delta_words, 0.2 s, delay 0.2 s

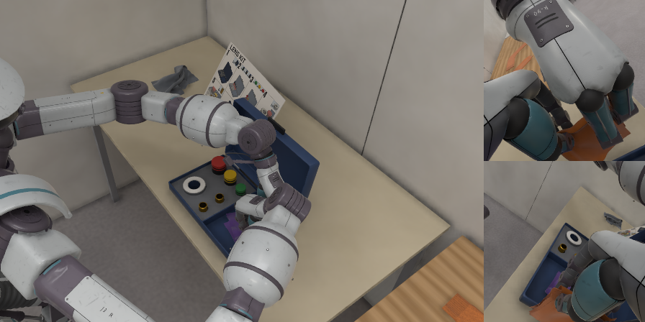R 42 1086 780, 2 100 2, -61 -1 79, 0, tips 22 48 152, 30 68 154, 6 69 154. L 104 1087 825, -2 100 -3, -61 1 80, 0, tips 23 -48 152, 30 -68 154, 6 -66 153. Base. Camera 1263, 1 72 70, 100 -2 0

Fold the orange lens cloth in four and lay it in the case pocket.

R right 4 down 4 near 6t502517494i499488495m501493497 L right 5 down 4 near 6t501483494i499513495m500504498 B500500500
